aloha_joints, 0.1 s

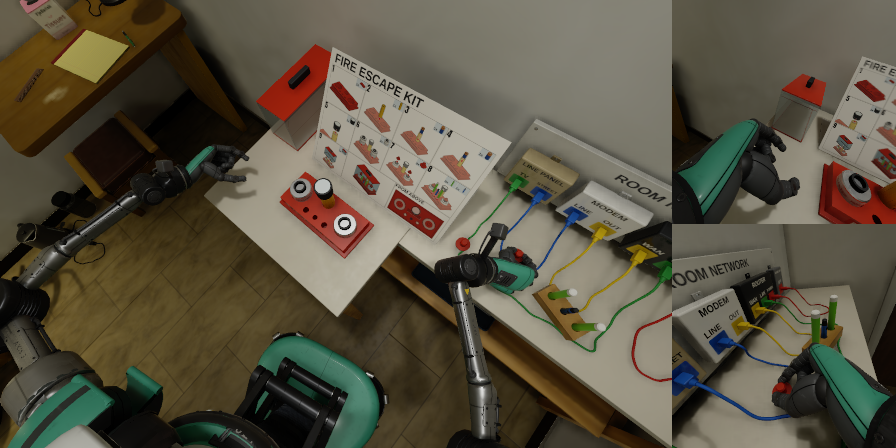R joints 66 37 -55 79 4 -94 145, 692 -356 26, 70 -16 -69, -21 -98 1, 5, tips 15 32 125, 16 59 126, 7 45 63, -10 43 56, -22 42 51. L joints 101 84 -99 100 98 -21 53, 607 345 98, 35 -71 -62, -90 -43 -1, 28, tips 15 -17 124, 15 -76 125, 6 -43 74, -10 -40 66, -21 -39 59. Torso joints 194. Base. Camera 401 -132 754, 24 26 -94, 44 -89 -13
[1.761, 1.467, -1.723, 1.752, 1.712, -0.366, 0.929, 0.29, 0.015, -0.017, 0.124, 0.015, -0.076, 0.125, 0.006, -0.043, 0.074, -0.010, -0.040, 0.066, -0.021, -0.039, 0.059, 1.151, 0.640, -0.959, 1.385, 0.068, -1.646, 2.537, 0.05, 0.015, 0.032, 0.125, 0.016, 0.059, 0.126, 0.007, 0.045, 0.063, -0.010, 0.043, 0.056, -0.022, 0.042, 0.051, 0.194, 0.000, 0.000, 0.000]

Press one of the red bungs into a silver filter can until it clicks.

[1.761, 1.467, -1.723, 1.752, 1.712, -0.366, 0.929, 0.29, 0.015, -0.018, 0.124, 0.015, -0.077, 0.125, 0.006, -0.044, 0.075, -0.010, -0.039, 0.066, -0.021, -0.039, 0.059, 1.150, 0.638, -0.960, 1.381, 0.067, -1.644, 2.537, 0.07, 0.015, 0.030, 0.125, 0.016, 0.061, 0.126, 0.007, 0.045, 0.063, -0.010, 0.043, 0.056, -0.021, 0.041, 0.051, 0.194, 0.000, 0.000, 0.000]
